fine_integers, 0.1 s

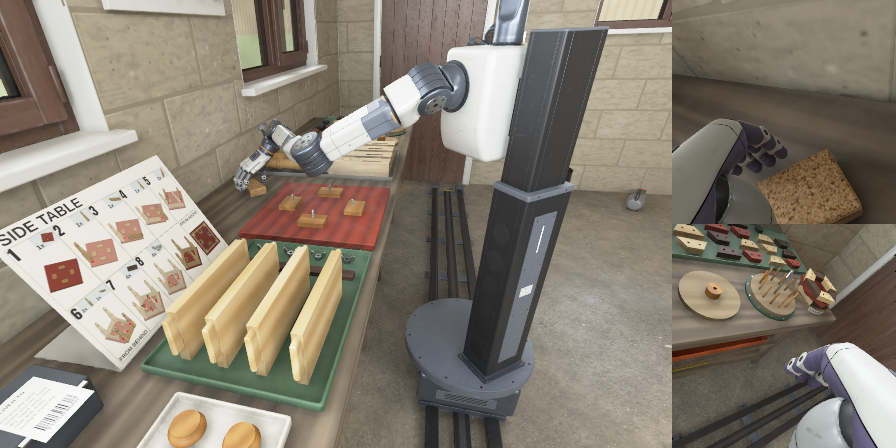R 540 -338 1063, 0 0 -100, 100 0 0, 96, tips 15 -12 123, 21 106 124, 4 106 125, -13 107 122, -28 104 102. L 579 608 794, 26 4 -97, 18 -98 0, 80, tips 15 1 125, 21 -94 125, 4 -94 125, -12 -95 122, -28 -95 106. Base. Camera -704 811 1284, 81 -34 -47, -41 -91 -3
54029,-33806,106268,-22212,-22213,4,9600,1494,-1203,12307,2111,10564,12424,395,10633,12533,-1255,10668,12163,-2812,10436,10223,57904,60816,79441,-30812,-2722,-4059,7996,1538,70,12461,2096,-9418,12549,413,-9433,12532,-1243,-9530,12153,-2808,-9549,10628,0,0,0

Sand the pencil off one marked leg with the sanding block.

54003,-33822,106280,-22213,-22213,0,9600,1492,-1200,12307,2112,10562,12425,393,10631,12533,-1256,10666,12164,-2813,10435,10223,57944,60788,78030,-30801,-2714,-4079,8018,1547,94,12457,2092,-9457,12545,413,-9451,12533,-1247,-9510,12154,-2805,-9533,10634,-7,6,1
